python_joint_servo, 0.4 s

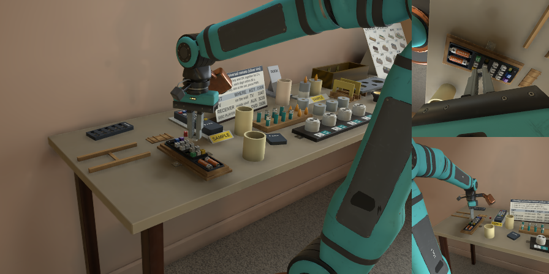R joints -27 -15 126 0 68 63, 438 191 83, 0 1 -100, 60 80 0, 10. Camera -440 479 470, 86 -31 -39, -33 -94 3
arm.servo_j([-0.464, -0.254, 2.200, 0.007, 1.193, 1.107])
arm.gripper.move(0.010)

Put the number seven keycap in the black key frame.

arm.servo_j([-0.496, -0.206, 2.217, 0.004, 1.131, 1.716])
arm.gripper.move(0.008)
